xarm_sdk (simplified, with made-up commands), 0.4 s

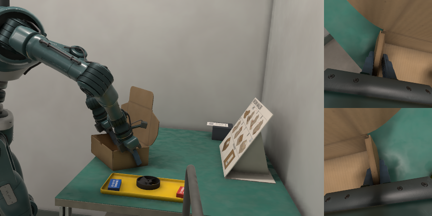R 486 -231 786, 46 4 -89, 7 -100 -1, 9. L 469 -6 806, 47 2 -88, 6 -100 1, 20. Base. Camera -43 -1393 1251, 47 86 -19, 88 -46 6
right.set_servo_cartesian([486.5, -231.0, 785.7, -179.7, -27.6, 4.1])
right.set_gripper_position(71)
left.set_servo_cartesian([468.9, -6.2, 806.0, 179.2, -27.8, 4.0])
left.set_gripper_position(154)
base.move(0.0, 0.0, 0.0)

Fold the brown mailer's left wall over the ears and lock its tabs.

right.set_servo_cartesian([486.0, -232.3, 777.6, -179.9, -28.4, 4.0])
right.set_gripper_position(37)
left.set_servo_cartesian([471.2, -2.1, 805.4, 179.9, -27.9, 3.7])
left.set_gripper_position(72)
